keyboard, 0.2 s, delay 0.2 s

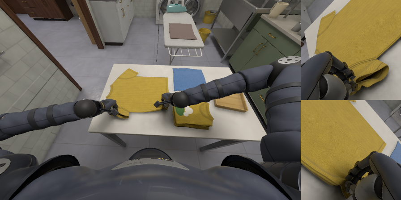R 92 562 317, 0 100 -8, -24 7 97, 0, tips 16 46 121, 20 59 125, 4 58 125, -12 54 122, -28 55 109. L -211 541 257, 0 99 -10, -18 -10 -98, 0, tips 15 -47 121, 20 -58 126, 4 -50 122, -12 -50 122, -28 -52 110. Base. Head 0 57. Camera 591, 0 84 54, 100 0 0

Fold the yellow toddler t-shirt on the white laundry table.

R> r5 w3 k2 e1 L> d1 r11 w9 k2 q1 thumb -1 -1 -1 index 0 1 0 middle 0 1 0 little 0 1 0
